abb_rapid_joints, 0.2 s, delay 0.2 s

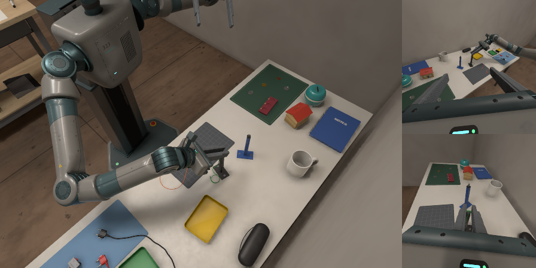R joints 55 44 -47 103 -94 58 -20, 693 -123 163, 37 74 -57, 90 -44 0, 15. L joints 28 69 20 142 -72 73 26, 427 265 378, 54 -70 -47, -68 -69 24, 128. Torso joints 703. Camera 907 -550 988, -33 45 -83, 84 54 -4
T_ROB_R: MoveAbsJ [55.4,43.9,-46.8,102.8,-93.8,58.2,-20.1], vmax, fine, tool0;
T_ROB_R: g_MoveTo 14.7;
T_ROB_L: MoveAbsJ [27.5,69.2,20.1,141.8,-72.1,72.8,26.1], vmax, fine, tool0;
T_ROB_L: g_MoveTo 128.0;
Set_torso [702.5];

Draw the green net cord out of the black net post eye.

T_ROB_R: MoveAbsJ [56.3,43.2,-47.0,102.5,-94.1,58.8,-19.3], vmax, fine, tool0;
T_ROB_R: g_MoveTo 10.5;
